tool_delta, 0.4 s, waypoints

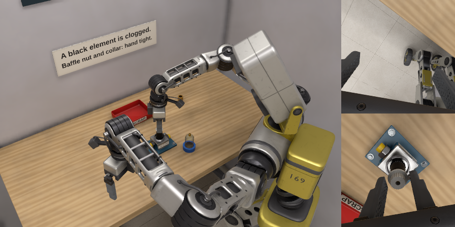R -41 935 1020, 0 100 0, 4 0 -100, 35. L -126 792 627, 0 100 0, 53 0 85, 110. Base. Camera 1047, 0 65 76, 100 -1 0

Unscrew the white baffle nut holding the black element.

R499500500500501611500 L500500500 B500500500
